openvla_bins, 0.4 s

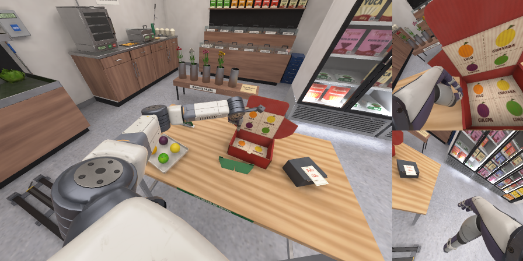R 611 300 87, 0 74 67, 68 -49 54, 96, tips 15 -12 123, 21 106 124, 4 106 125, -13 107 122, -28 104 102. L 236 -13 732, 20 76 61, -20 64 -74, 0, tips 14 -39 124, 18 -51 125, 6 -44 68, -10 -42 60, -21 -41 54. Base. Head 43 42. Camera 630, 0 -74 -67

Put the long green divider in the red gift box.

128 128 128 128 128 128 255 128 128 128 128 128 128 128 128 128 128 128 128 128 128 128 128 128 128 128 127 129 0 128 128 128 128 128 128 128 128 128 128 128 128 128 128 128 129 125 156 128 128
